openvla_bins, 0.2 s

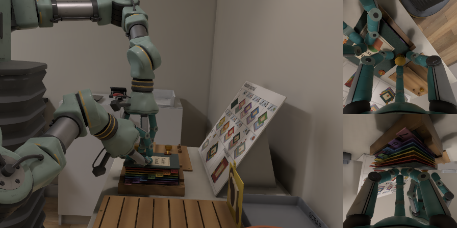R -64 108 936, 52 49 70, -42 -57 71, 5, tips 0 -11 146, 9 6 147, -9 5 146. L -88 86 1017, -7 99 15, -97 -10 21, 33, tips 0 25 146, 21 -12 146, -22 -12 147. Base. Camera 1168, 6 -98 -18

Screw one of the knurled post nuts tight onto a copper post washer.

128 128 128 128 128 128 17 128 128 128 129 127 129 128 128 128 129 128 128 133 47 113 61 128 128 128 128 128 128 128 128 128 128 128 128
